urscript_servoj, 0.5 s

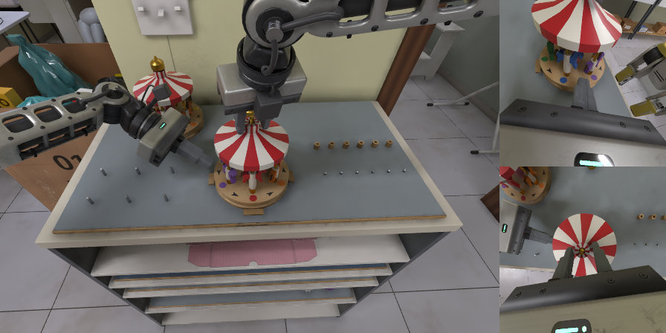R joints 111 21 -105 105 -91 71 68, 457 -16 166, 33 9 -94, 27 -96 0, 35. L joints 68 38 -82 73 -43 71 -91, 464 77 64, -28 -82 -50, -95 32 0, 0. Torso joints 440. Base. Head -2 48. Camera 119 -2 431, 67 -2 -74, -3 -100 0
servoj([1.9391, 0.3656, -1.8245, 1.8254, -1.5912, 1.2374, 1.1939]) # right
rq_move(174) # right
servoj([1.1874, 0.6715, -1.4237, 1.2753, -0.7542, 1.2461, -1.5864]) # left
rq_move(255) # left
set_torso([0.440])
set_base([0.000, 0.000, 0.0000])
set_head([-0.0271, 0.8382])

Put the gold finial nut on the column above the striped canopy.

servoj([1.9533, 0.3573, -1.8050, 1.7859, -1.5627, 1.2542, 1.1584]) # right
servoj([1.1880, 0.6713, -1.4236, 1.2745, -0.7538, 1.2469, -1.5864]) # left
set_base([0.000, 0.000, 0.0003])
set_head([-0.0293, 0.8376])
